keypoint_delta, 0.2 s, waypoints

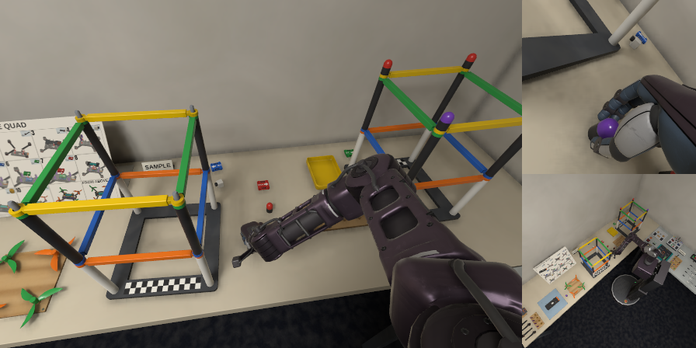R -33 697 361, 0 100 1, -39 0 92, 19, tips 13 23 104, 20 54 106, 5 55 106, -8 34 56, -18 33 51. Base. Head -23 47. Camera 1479, 0 73 68, 100 0 0

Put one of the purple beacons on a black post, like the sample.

R500500500493500516507500484t500504500i500494500m500494500r500499500l500500500 B500500500 E500501
